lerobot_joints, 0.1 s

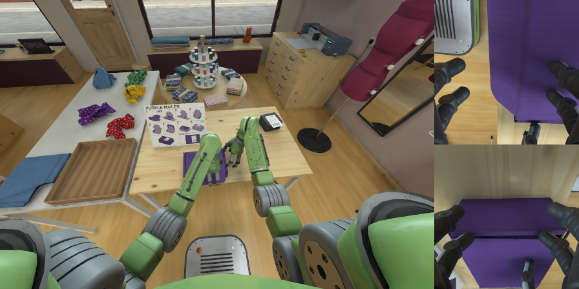R joints -2 0 53 50 150 131 -45, 536 -104 85, -2 30 -95, -100 -7 0, 89, tips 18 -53 147, 18 52 147, -18 47 148, -18 -49 147. L joints -29 -13 62 60 56 -141 -92, 438 -7 94, -1 -1 -100, 100 6 -1, 90, tips 18 54 146, 18 -53 146, -18 -52 146, -18 56 146. Torso joints 739. Base. Camera 104 -6 778, 61 -4 -79, -7 -100 0
{"right_j1.pos": -2.5, "right_j2.pos": 0.4, "right_j3.pos": 53.2, "right_j4.pos": 50.4, "right_j5.pos": 150.3, "right_j6.pos": 130.8, "right_j7.pos": -44.6, "right_grip.pos": 71, "right_thumb_x.pos": 18.4, "right_thumb_y.pos": -53.0, "right_thumb_z.pos": 146.8, "right_index_x.pos": 18.4, "right_index_y.pos": 52.5, "right_index_z.pos": 147.0, "right_middle_x.pos": -18.4, "right_middle_y.pos": 46.7, "right_middle_z.pos": 147.6, "right_ring_x.pos": -18.4, "right_ring_y.pos": -48.6, "right_ring_z.pos": 147.3, "left_j1.pos": -29.0, "left_j2.pos": -12.7, "left_j3.pos": 62.1, "left_j4.pos": 59.8, "left_j5.pos": 56.0, "left_j6.pos": -141.4, "left_j7.pos": -92.0, "left_grip.pos": 72, "left_thumb_x.pos": 18.4, "left_thumb_y.pos": 53.8, "left_thumb_z.pos": 146.2, "left_index_x.pos": 18.4, "left_index_y.pos": -52.5, "left_index_z.pos": 146.3, "left_middle_x.pos": -18.4, "left_middle_y.pos": -52.3, "left_middle_z.pos": 146.4, "left_ring_x.pos": -18.4, "left_ring_y.pos": 56.4, "left_ring_z.pos": 145.8, "t1.pos": 739.1, "forward.pos": 0.0, "left.pos": 0.0, "turn_left.pos": 0.0}

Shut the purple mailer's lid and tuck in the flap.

{"right_j1.pos": -2.7, "right_j2.pos": -0.2, "right_j3.pos": 53.3, "right_j4.pos": 51.0, "right_j5.pos": 150.0, "right_j6.pos": 130.4, "right_j7.pos": -44.3, "right_grip.pos": 71, "right_thumb_x.pos": 18.4, "right_thumb_y.pos": -52.6, "right_thumb_z.pos": 146.7, "right_index_x.pos": 18.4, "right_index_y.pos": 52.8, "right_index_z.pos": 147.0, "right_middle_x.pos": -18.4, "right_middle_y.pos": 43.5, "right_middle_z.pos": 147.9, "right_ring_x.pos": -18.4, "right_ring_y.pos": -43.1, "right_ring_z.pos": 147.9, "left_j1.pos": -28.9, "left_j2.pos": -12.3, "left_j3.pos": 62.4, "left_j4.pos": 58.8, "left_j5.pos": 56.8, "left_j6.pos": -142.0, "left_j7.pos": -91.6, "left_grip.pos": 72, "left_thumb_x.pos": 18.4, "left_thumb_y.pos": 53.8, "left_thumb_z.pos": 146.4, "left_index_x.pos": 18.4, "left_index_y.pos": -52.9, "left_index_z.pos": 146.2, "left_middle_x.pos": -18.4, "left_middle_y.pos": -52.7, "left_middle_z.pos": 146.2, "left_ring_x.pos": -18.4, "left_ring_y.pos": 54.8, "left_ring_z.pos": 146.8, "t1.pos": 739.0, "forward.pos": 0.2, "left.pos": 0.0, "turn_left.pos": 0.0}
